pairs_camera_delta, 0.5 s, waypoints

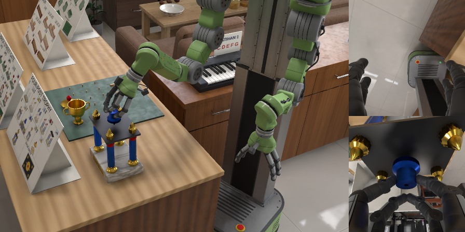R -236 -20 1630, -57 78 27, 39 55 -74, 27, tips 18 -22 146, 18 21 146, -18 5 146, -18 -6 146. L 302 181 1593, -4 81 58, -78 -39 49, 126, tips 18 74 147, 18 -74 147, -18 -74 147, -18 74 147. Base. Camera 1956, 4 -82 -58

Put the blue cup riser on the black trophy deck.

R: position x=-1 y=+18 z=+13 rotation rx=-0.1 ry=-0.1 rz=+0.0 grip=-8 thumb thumb_x=+0 thumb_y=+1 thumb_z=+0 index index_x=+0 index_y=-2 index_z=+0 middle middle_x=+0 middle_y=-2 middle_z=-1 ring ring_x=+0 ring_y=+2 ring_z=-1 | L: position x=+0 y=+0 z=+0 | base forward=+0 left=+0 turn_left=+0.0
